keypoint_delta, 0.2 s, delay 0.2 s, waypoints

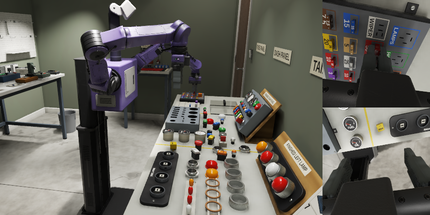R 73 216 1075, 0 100 0, -17 0 -99, 94. L 267 467 1982, 0 100 1, 99 0 -17, 8. Base. Camera 520, 0 29 96, 100 -1 0

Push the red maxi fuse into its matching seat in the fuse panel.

R503500502499500500499500500 L501517501491500499506500497 B500500500
